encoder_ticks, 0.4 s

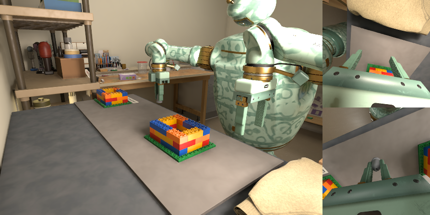R joints 121 67 -98 135 135 -110 109, 397 -266 98, -1 0 -100, 11 99 0, 21. L joints 103 51 -72 129 146 -130 37, 421 201 128, 0 0 -100, 100 4 0, 80. Torso joints 189. Base. Camera 867 460 323, -53 -79 -30, -83 55 0
3429,2815,930,3581,3581,794,3284,21,3221,2633,1231,3512,3707,567,2474,80,189,0,0,2048

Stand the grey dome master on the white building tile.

3446,2538,953,3450,3612,842,3361,0,3220,2634,1232,3512,3706,568,2472,80,189,0,0,2048
